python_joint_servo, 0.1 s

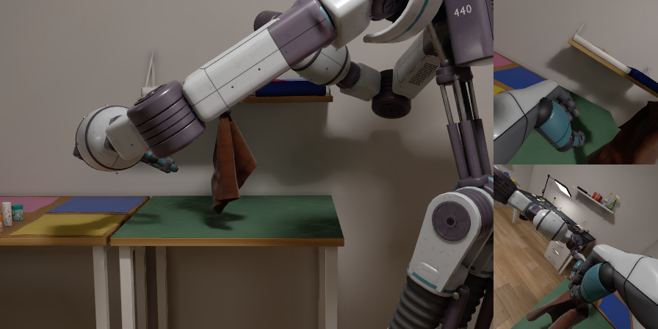R joints 66 28 -56 121 57 -73 14, 552 114 1091, 4 14 -99, 46 87 14, 0, tips 21 49 154, 30 61 154, 6 65 155. L joints 50 49 -48 78 130 -57 -16, 678 201 936, -40 -79 -47, -88 47 -4, 34, tips 21 -31 153, 30 -85 155, 6 -85 154. Torso joints 540. Base. Camera -784 1398 1202, 69 -71 -14, -72 -70 -1
right.servo_j([1.147, 0.485, -0.969, 2.107, 0.994, -1.279, 0.252])
right.gripper.move(0.000)
right.move_thumb(0.021, 0.049, 0.154)
right.move_index(0.030, 0.061, 0.154)
right.move_middle(0.006, 0.065, 0.155)
left.servo_j([0.877, 0.850, -0.837, 1.366, 2.275, -0.987, -0.285])
left.gripper.move(0.034)
left.move_thumb(0.021, -0.031, 0.153)
left.move_index(0.030, -0.085, 0.155)
left.move_middle(0.006, -0.085, 0.154)
torso.move(0.540)
base.move(0.000, 0.000, 0.000)

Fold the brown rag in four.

right.move_thumb(0.022, 0.061, 0.151)
right.move_index(0.029, 0.055, 0.152)
right.move_middle(0.006, 0.060, 0.153)
left.move_index(0.030, -0.085, 0.154)
